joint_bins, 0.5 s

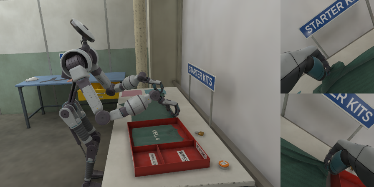R joints 41 20 -11 95 13 -62 14, 829 -269 863, 24 0 -97, 97 -1 24, 0, tips 21 53 151, 30 70 155, 6 67 152. L joints 40 25 -23 110 7 -67 30, 773 179 932, 34 0 -94, -94 3 -34, 0, tips 21 -52 152, 29 -68 155, 5 -66 153. Torso joints 510. Base. Camera 506 -1814 1539, 3 96 -29, 100 -4 -4

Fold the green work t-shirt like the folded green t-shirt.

119 129 130 136 124 135 129 0 128 128 128 128 128 128 128 128 128 105 132 135 143 114 142 137 0 128 128 128 128 128 128 128 128 128 128 128 128 128
